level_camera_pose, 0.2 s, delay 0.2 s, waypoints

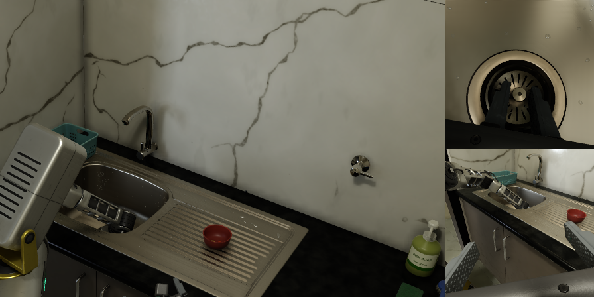R -64 940 1001, -26 22 94, 91 -26 32, 110. L -285 1361 1716, -39 76 53, 81 1 58, 24. Camera 2021, 5 48 87, 99 -10 0
R484735500474522594591474532110 L429840679461576553581501558024

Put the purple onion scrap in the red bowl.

L429838678462576552581501558024
